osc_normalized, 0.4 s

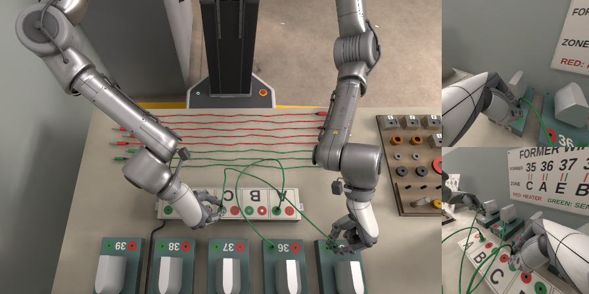R 739 -24 106, -21 54 -82, 93 37 0, 0, tips 17 39 134, 18 60 136, 7 49 68, -11 46 60. L 831 266 93, 37 -44 -82, -77 -64 0, 0, tips 17 -39 134, 17 -61 136, 7 -48 67, -11 -47 60. Base. Camera 888 8 844, -40 -4 -92, -1 100 -4

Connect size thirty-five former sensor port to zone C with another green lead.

[0.001, -0.002, -0.042, 0.000, 0.006, 0.004, 1.00, -0.012, -0.105, 0.055, -0.018, 0.099, 0.062, 0.000, -0.002, -0.007, 0.000, 0.006, -0.006, 0.004, 0.000, -0.042, -0.001, 0.003, 0.006, 1.00, -0.003, 0.050, 0.028, -0.012, -0.051, 0.028, 0.000, 0.000, 0.000, 0.000, 0.000, 0.000, 0.000, 0.000, 0.000]
